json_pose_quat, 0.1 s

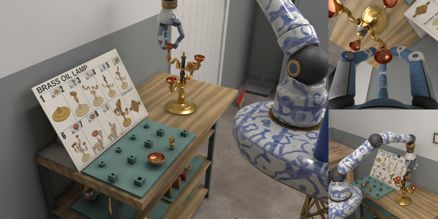R 620 -113 273, 1 -2 -100, 94 35 0, 34, tips 0 -25 146, 22 12 146, -22 12 146. Base. Camera -131 945 712, 51 -70 -49, -80 -59 1
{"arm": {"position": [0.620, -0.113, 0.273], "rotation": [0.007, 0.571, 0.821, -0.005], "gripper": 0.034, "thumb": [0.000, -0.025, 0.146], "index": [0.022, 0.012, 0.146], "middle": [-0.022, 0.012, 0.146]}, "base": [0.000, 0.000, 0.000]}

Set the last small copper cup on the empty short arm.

{"arm": {"position": [0.621, -0.113, 0.269], "rotation": [0.010, 0.570, 0.822, -0.004], "gripper": 0.020, "thumb": [0.000, -0.016, 0.143], "index": [0.009, 0.006, 0.141], "middle": [-0.009, 0.004, 0.140]}}
